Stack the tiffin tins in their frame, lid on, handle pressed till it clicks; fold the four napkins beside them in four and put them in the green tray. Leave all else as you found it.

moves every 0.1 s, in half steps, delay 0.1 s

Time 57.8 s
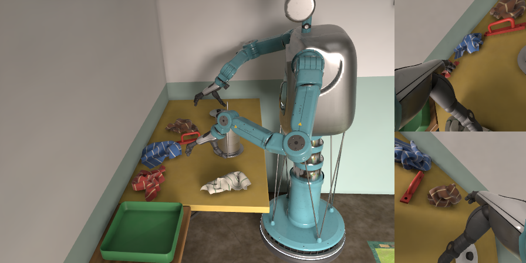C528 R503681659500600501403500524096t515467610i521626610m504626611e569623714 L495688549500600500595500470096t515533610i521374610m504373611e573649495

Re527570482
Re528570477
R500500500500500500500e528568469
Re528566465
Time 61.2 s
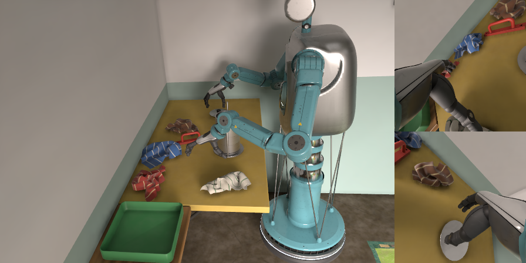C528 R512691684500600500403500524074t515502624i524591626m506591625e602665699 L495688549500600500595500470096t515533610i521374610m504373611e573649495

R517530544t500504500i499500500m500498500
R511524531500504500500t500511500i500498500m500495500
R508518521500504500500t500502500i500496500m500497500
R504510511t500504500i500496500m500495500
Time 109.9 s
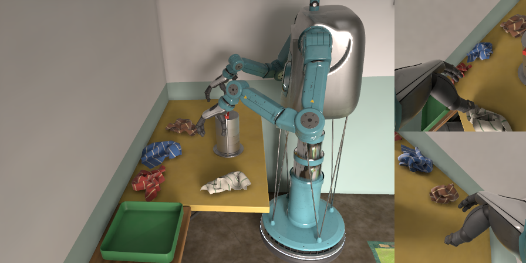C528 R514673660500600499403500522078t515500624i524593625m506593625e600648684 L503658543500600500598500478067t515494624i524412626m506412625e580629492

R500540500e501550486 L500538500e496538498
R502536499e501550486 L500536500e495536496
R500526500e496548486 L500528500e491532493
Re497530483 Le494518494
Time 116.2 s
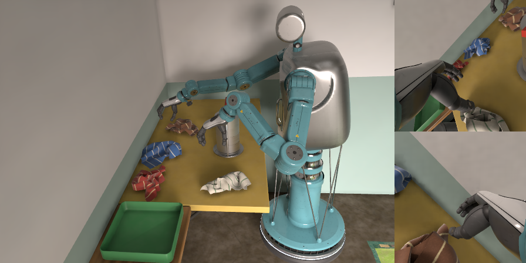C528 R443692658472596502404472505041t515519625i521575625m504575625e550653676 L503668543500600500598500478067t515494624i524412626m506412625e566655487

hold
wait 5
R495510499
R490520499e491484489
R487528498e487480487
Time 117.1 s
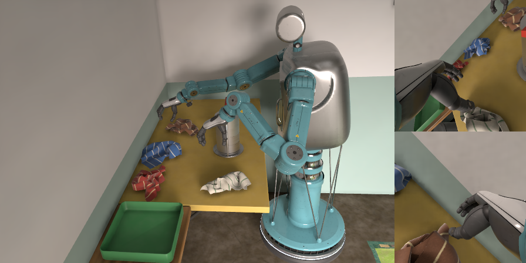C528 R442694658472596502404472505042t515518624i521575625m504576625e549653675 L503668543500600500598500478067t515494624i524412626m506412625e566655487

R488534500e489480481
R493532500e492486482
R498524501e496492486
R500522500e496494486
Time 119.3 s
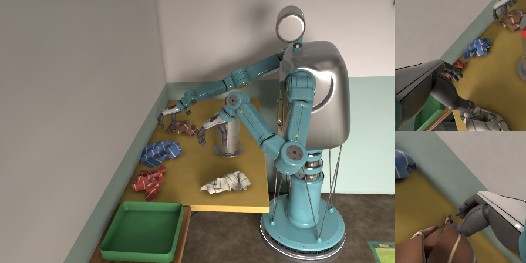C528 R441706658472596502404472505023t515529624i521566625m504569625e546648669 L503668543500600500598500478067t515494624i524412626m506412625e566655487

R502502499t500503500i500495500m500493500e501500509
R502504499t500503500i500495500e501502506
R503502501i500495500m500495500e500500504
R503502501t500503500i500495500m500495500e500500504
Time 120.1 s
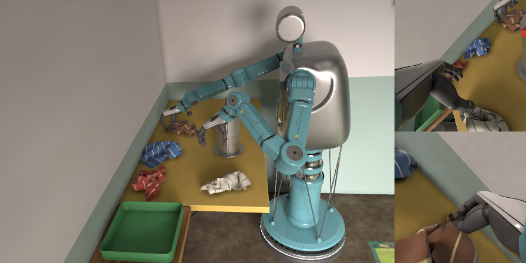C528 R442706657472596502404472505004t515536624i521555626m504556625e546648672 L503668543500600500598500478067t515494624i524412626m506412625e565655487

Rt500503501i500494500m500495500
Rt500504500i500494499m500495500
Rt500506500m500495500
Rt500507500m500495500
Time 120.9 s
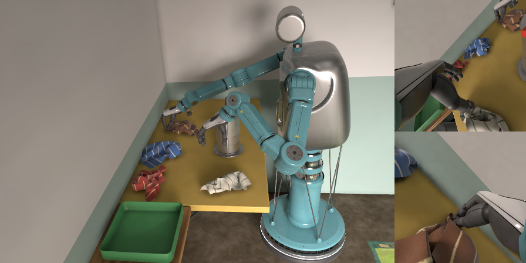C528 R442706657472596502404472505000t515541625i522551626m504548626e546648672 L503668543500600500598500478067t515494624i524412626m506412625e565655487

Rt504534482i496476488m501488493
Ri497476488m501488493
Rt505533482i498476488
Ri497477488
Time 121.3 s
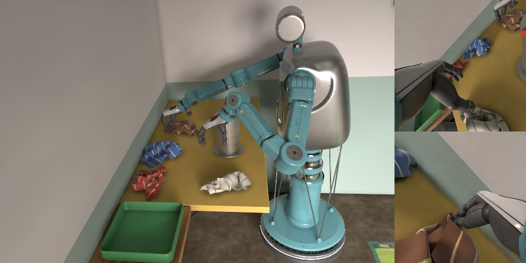C528 R442706657472596502404472505000t514545624i521549625m504546625e546648672 L503668543500600500598500478067t515494624i524412626m506412625e565655487

hold
Rt506531483
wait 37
R503494501
R503486501
R503480501
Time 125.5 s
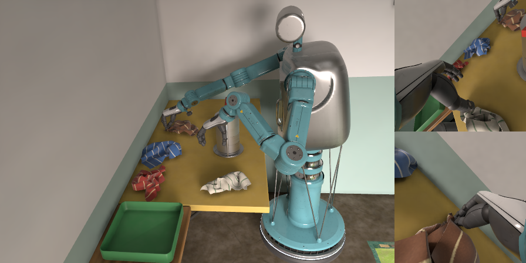C528 R442706657472596502404472505000t513545624i521548625m504546625e547648673 L503668543500600500598500478067t515494624i524412626m506412625e565655487

R502476499
R502474499
R502474499
R501478502
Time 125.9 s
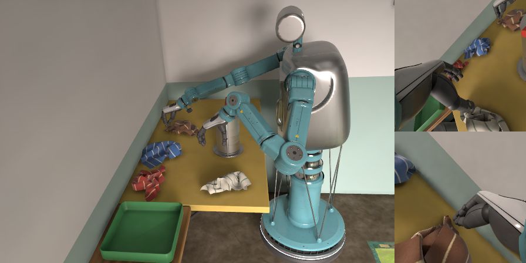C528 R442701657472596502404472505000t513545624i521548625m504546625e547648677 L503668543500600500598500478067t515494624i524412626m506412625e565655487

R500484500
R500492500t502498500i500502500m501504500
hold
Rt501499500
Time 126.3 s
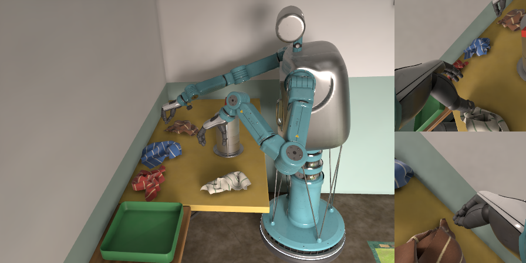C528 R442698657472596502404472505000t514545624i522550625m504547625e547647680 L503668543500600500598500478067t515494624i524412626m506412625e565655487

Rt504528487i497481491m501493495
R500498500t505533483i497477488m500490494
L500506500
R500498500t504526487i497480491m501492496e497512515 L500516500e500502493
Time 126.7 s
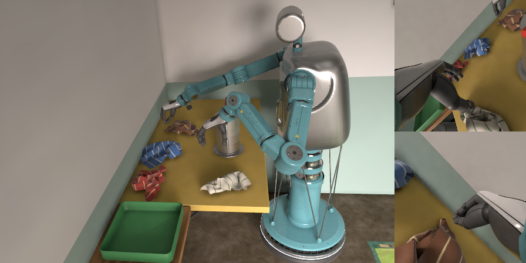C528 R442698657472596502404472505000t514547623i522551625m504549624e547647680 L503668543500600500598500478067t515494624i524412626m506412625e565655487

Rt504517492i498485493m502495498e495522526 L500526500e499510491
Rt504515493i498486494m502496498e493528532 L498532501499502498500e498520492
Rt504512495i499487494m501496498e492528530 L498534501e497526495
Rt504513495e492530526 L500534500500500500500e500530496
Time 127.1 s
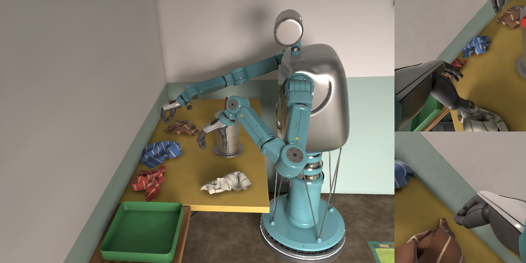C528 R442698657472596502404472505000t513548623i518553626m503549625e546651684 L503673543501600500598499478067t515494624i524412626m506412625e566657486

R500500500t504514494i500485494e493528523 L500530500e501528497
Rt504517492i500482493m501494497e492522518 L500524500e501524497
R500502500 L502516499e501516497
Rt503514493i500484493m500495497 Le502506496
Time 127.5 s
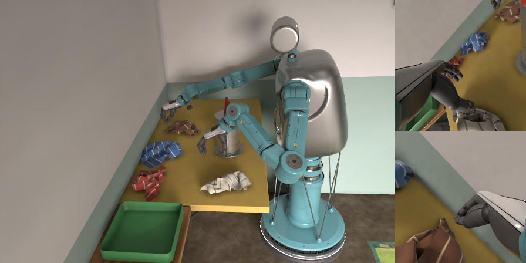C528 R442698657472596502404472505000t514548623i520553626m504549625e544656689 L503680543500600500598500478067t515494624i524412626m506412625e565663485

R500500500t503511496i499487495m500497498
Rt503511495 L500500500500500500500
Rt503516493i498485493m501495497
Rt503514494i499486494m501496498
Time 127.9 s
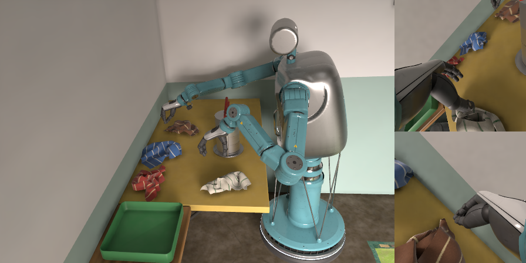C528 R442697657472596502404472505000t514548623i521553626m504549624e544657690 L503680543500600500598500478067t515494624i524412626m506412625e565664485

Rt503515493i499485493m500495497
Rt503518492i498484493m500494497
hold
Ri495487494
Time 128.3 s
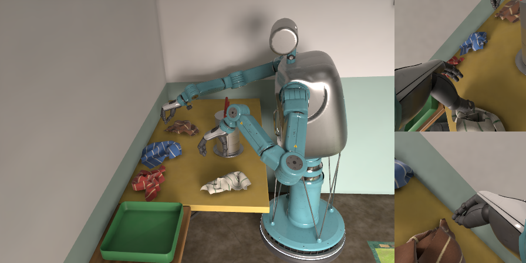C528 R442698657472596502404472505000t515550622i525547624m504549624e544657689 L503680543500600500598500478067t515494624i524412626m506412625e565664485

Rt502509496i495495498m501496498
Rt502508496
hold
Rt502507497i497492496m501496498
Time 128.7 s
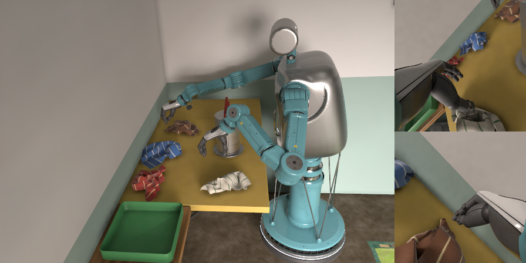C528 R442698657472596502404472505000t514552622i522548625m504549625e544657689 L503680543500600500598500478067t515494624i524412626m506412625e565664485

Rt503509496i498491496
R499500498499500498500t503508497i498492496
R498500497500500496500t502499500i499499499m500501499
R494500494499502491500t501491502i499504500m500504500
R491500493500502488500t501481503i499513501m500509501
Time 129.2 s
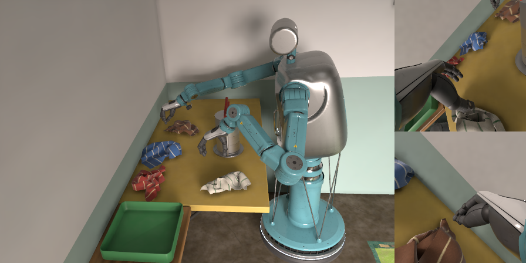C528 R442698657475597501403475505000t514552621i522549625m504550624e544657689 L503680543500600500598500478067t515494624i524412626m506412625e565664485

R489498493500502488500t501486503i500507501m500505501
R489500493500504488500t502481504i500511502m500510502
R491506493498504489500t501476505i500515502m500510501
R498516497t502474505i500517501m500515501
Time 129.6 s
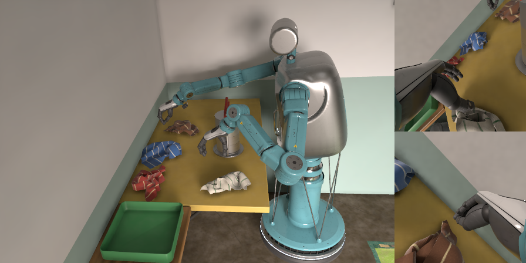C528 R440698655483599501402483508000t514547621i522555625m504555624e540653681 L503680543500600500598500478067t515494624i524412626m506412625e565664485

R500520500t501477501i499518500m500515500
R501522502t500486500m500515501
R500522500
R500524500i500502500
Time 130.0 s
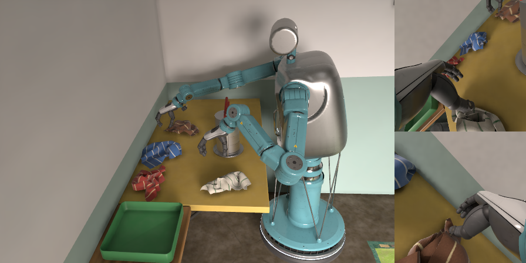C528 R440702655485599501402485508040t515519624i521575625m504573625e540653678 L503680543500600500598500478067t515494624i524412626m506412625e565664485

R500522500
R499516498
R500510500
hold
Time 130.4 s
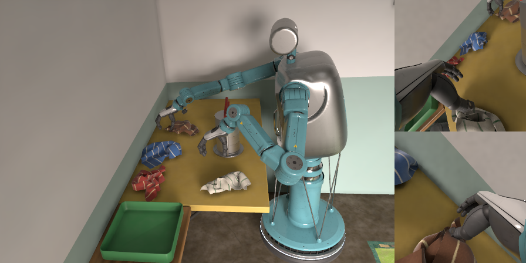C528 R440706655485599501402485508044t515517624i521576625m504576625e540654676 L503680543500600500598500478067t515494624i524412626m506412625e565664485

Rt500503500i500498500m500497500
Rt501505500i500497500m500498500
R500508500t500502500i500498500
Rt501504500i500497500m500498500
Rt501510499i500493499m500496499
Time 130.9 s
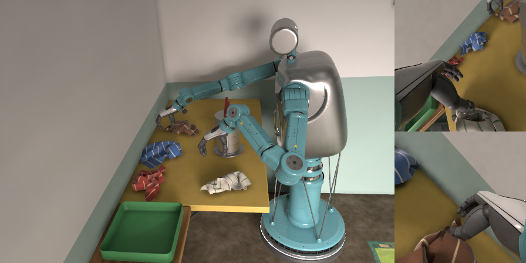C528 R440706655485599501401485508038t515521624i521574625m504574625e540654676 L503680543500600500598500478067t515494624i524412626m506412625e565664485

Rt501503500i500496500m500496500
R501506502t501505499i500496499m500497499
Rt501509498i500493498m500495499
Rt501510498
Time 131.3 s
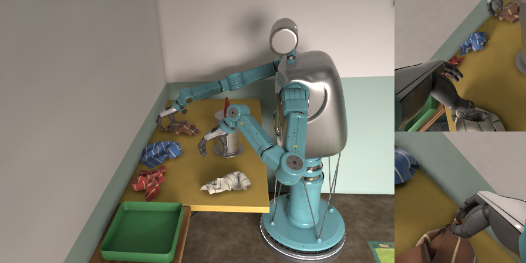C528 R440706655485599501401485508028t515526623i521569625m504571625e540655676 L503680543500600500598500478067t515494624i524412626m506412625e565664485

Rt500506499i500495499
Rt500500501i500499501
Rt500499501m500499500
Rt500503500i500497500m500497500
R500502500t500506499i500495499m500496500
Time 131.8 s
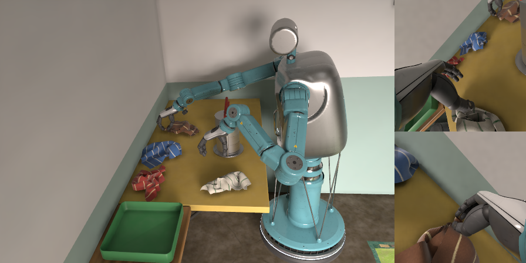C528 R440707655485599501402485508016t516533623i521563624m504566624e540655676 L503680543500600500598500478067t515494624i524412626m506412625e565664485

Rt501513496i499490497m500494499
Rm500495499
Rt501510497i500493498m500495499
R502502499t501511496i500492498m500495499
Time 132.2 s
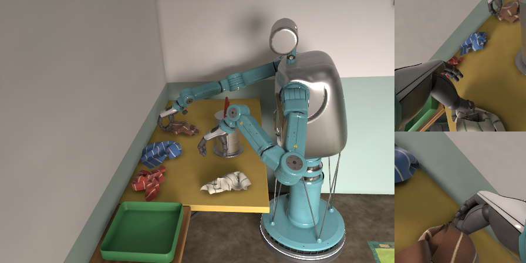C528 R440707655485599501402485508002t516542621i520556623m504561623e540655676 L503680543500600500598500478067t515494624i524412626m506412625e565664485

Rt502514494i500489496m500495498
Rt502520491i499485494m501493498
Rm501493498
Rt502521490i499484493
R503502501t503522489i499482492m500492497
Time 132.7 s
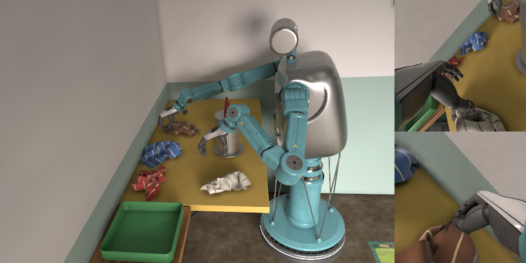C528 R441707655485599501402485508000t516543621i521557624m505557623e541655677 L503680543500600500598500478067t515494624i524412626m506412625e565664485

Ri499481492
R500504500t502522489
Rt503523489i499480492
R500502500t502523488m500494497
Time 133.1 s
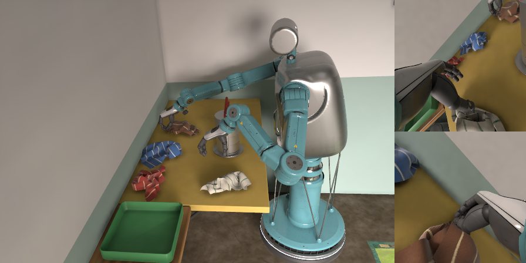C528 R441707655485599501402485508000t517543621i521557624m504554623e541656677 L503680543500600500598500478067t515494624i524412626m506412625e565664485

Ri496480491m500494498
Rt503513493i495489495m500495499
Rt503509496i496494497
hold
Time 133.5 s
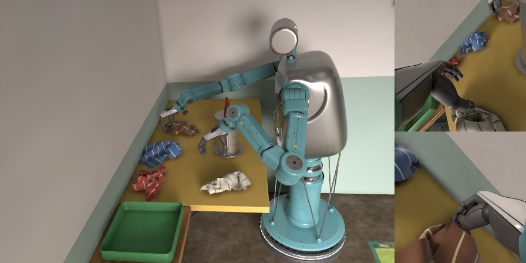C528 R441707655485599501402485508000t516557615i524544620m504550621e541656677 L503680543500600500598500478067t515494624i524412626m506412625e565664485

Rt499482509i497509505m500504504
Rt500485509i499506505m500501504
Rt501486508i499504503m500499502
Rt501488507i500498501m501497501
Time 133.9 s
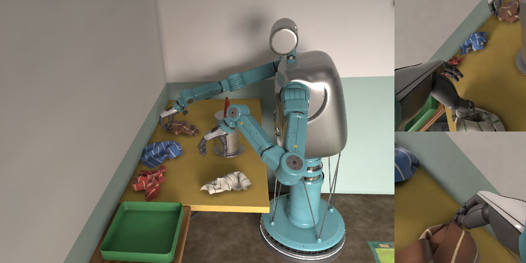C528 R441707655485599501402485508000t514557618i522549624m504550624e541656677 L503680543500600500598500478067t515494624i524412626m506412625e565664485

Rt501490505i499496499
R500498500
R502492499t501492503m500498499
R502484499t503503498i497487495m501493497
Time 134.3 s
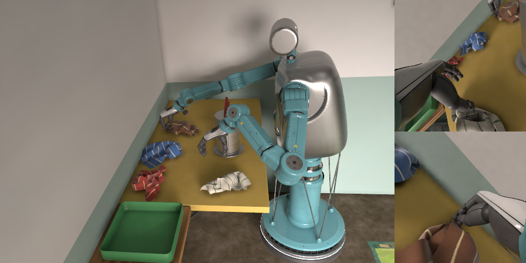C528 R441707655485599501402485508000t514556620i523551626m504549626e541656677 L503680543500600500598500478067t515494624i524412626m506412625e565664485

R503478501t504514491i496479490m501489494
R503474501t505518489i496477488m502488493
R501474502
R500476500i496480489
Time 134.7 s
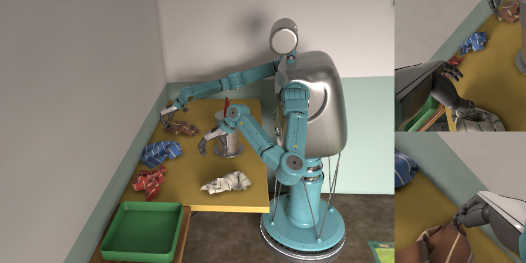C528 R441703655485599501402485508000t515556619i522548625m505547625e541655680 L503680543500600500598500478067t515494624i524412626m506412625e565664485

R502482499
R500488500t503498502i499498499m501501499
Rt503499501i499497499
Rt503499501
